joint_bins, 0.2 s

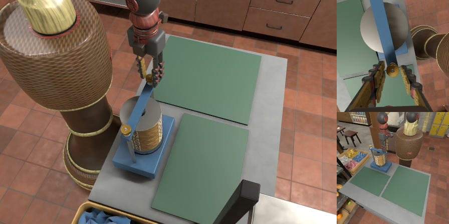R joints 43 -2 36 110 0 36 84, 347 -292 302, 0 0 -100, -80 60 0, 38. Torso joints 423. Base. Camera 329 -854 959, 7 54 -84, 99 -14 0

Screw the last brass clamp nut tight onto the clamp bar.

128 128 128 128 129 127 44 73 128 128 128 128
